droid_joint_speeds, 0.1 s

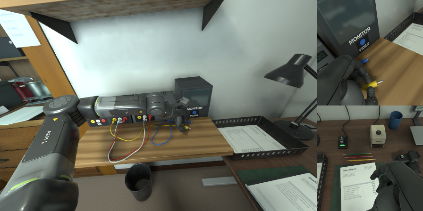R joints 138 64 -97 120 -89 101 -35, 458 -279 163, 38 42 -82, 18 -91 -38, 50, tips 15 2 125, 15 91 125, 7 43 74, -10 40 66, -21 39 60. L joints 120 58 -107 114 -106 53 -100, 539 176 39, 1 -40 -91, -99 -13 5, 0, tips 18 -36 105, 19 -57 107, 6 -45 63, -10 -42 56, -22 -42 51. Torso joints 181. Base. Head 33 22. Camera 158 50 407, 71 50 -50, 53 -84 -9

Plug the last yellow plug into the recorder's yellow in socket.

[0.00, 0.00, 0.00, 0.00, 0.00, 0.00, 0.00, 0.48, 0.000, 0.000, 0.000, 0.000, 0.000, 0.000, 0.000, 0.000, 0.000, 0.000, 0.000, 0.000, 0.000, 0.000, 0.000, 0.10, 0.20, 0.04, 0.42, -0.26, 0.49, 0.95, 1.00, 0.000, 0.000, 0.000, 0.000, 0.000, 0.000, 0.000, 0.000, 0.000, 0.000, 0.000, 0.000, 0.000, 0.000, 0.000, 0.000, 0.000, 0.000, 0.00, 0.00, 0.00]
